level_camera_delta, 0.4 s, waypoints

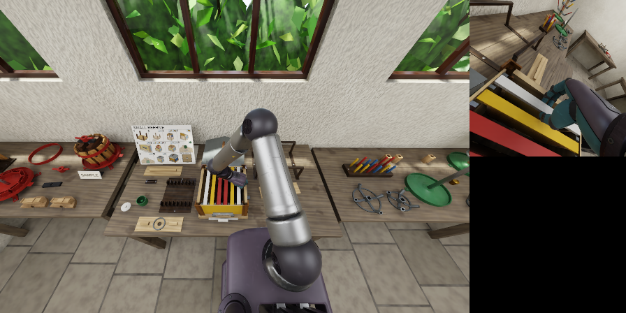R 26 808 429, 1 100 0, 100 -1 1, 17, tips 15 29 125, 24 62 125, 6 61 125, -10 42 56, -22 42 51. Base. Head 0 52. Camera 1759, 0 79 61, 100 0 0

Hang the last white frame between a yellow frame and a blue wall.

R504465501501500501510t500496500i500506500m500506500r500500501l501499500 B500500500 E501502
